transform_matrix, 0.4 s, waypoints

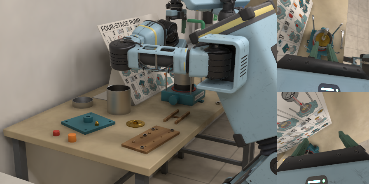R 554 -476 262, -1 0 -100, -35 -94 0, 101. L 371 -120 207, 1 -66 -75, -100 -1 0, 27. Base. Camera -400 1586 638, 48 -83 -30, -87 -50 0
right matrix: 0.938 -0.346 -0.007 0.554 -0.346 -0.938 -0.001 -0.476 -0.006 0.004 -1.000 0.262; gripper: 0.101
left matrix: 0.003 -1.000 0.006 0.371 -0.747 -0.006 -0.664 -0.120 0.664 -0.002 -0.747 0.207; gripper: 0.027
base: 0.000 0.000 0.000

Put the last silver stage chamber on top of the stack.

right matrix: 0.938 -0.346 -0.008 0.554 -0.346 -0.938 -0.002 -0.476 -0.006 0.005 -1.000 0.262
left matrix: 0.085 -0.994 0.066 0.431 -0.759 -0.107 -0.642 -0.051 0.646 0.005 -0.764 0.214; gripper: 0.084
